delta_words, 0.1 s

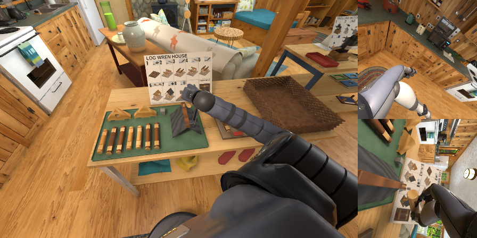R 75 447 526, 42 62 66, -85 1 53, 11, tips 15 28 124, 15 64 125, 7 45 62, -10 42 56, -22 41 51. L -578 114 17, -46 45 76, 74 -28 61, 96, tips 15 12 123, 21 -106 124, 4 -106 125, -13 -107 122, -28 -104 102. Base. Head -36 48. Camera 621, -1 76 65, 100 1 0

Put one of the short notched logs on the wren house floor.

R right 38 down 3 away 17 cw 10 close 11t501514496i502486496m500500500r500502499l501499500 L right 0 tipaway 0 B500500500
